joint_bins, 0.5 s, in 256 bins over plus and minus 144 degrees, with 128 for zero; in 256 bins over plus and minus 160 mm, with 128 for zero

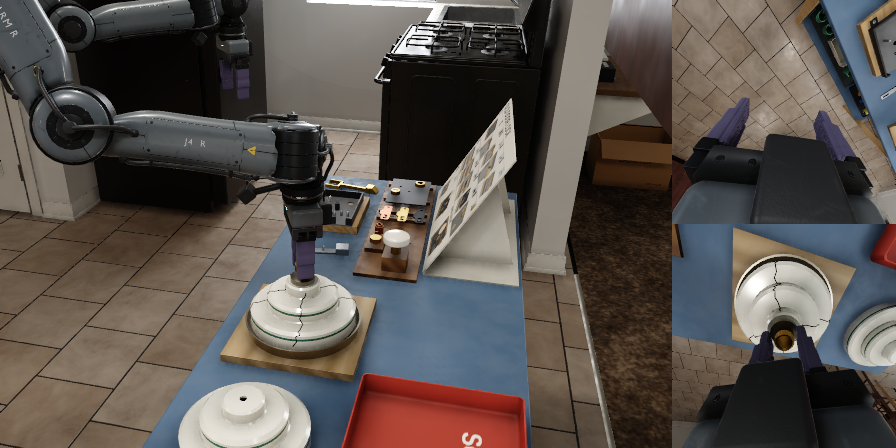R joints 13 17 11 68 -69 -75 70, 452 -375 137, 0 0 -100, -29 -96 0, 35. L joints 28 1 1 71 4 -99 -6, 589 270 265, 0 0 -100, 0 -100 0, 94. Torso joints 707. Base. Camera 45 -1206 684, 44 78 -45, 87 -49 1

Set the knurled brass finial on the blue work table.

127 126 131 129 131 126 134 1 128 128 128 128 128 128 128 255 128 128 128 128
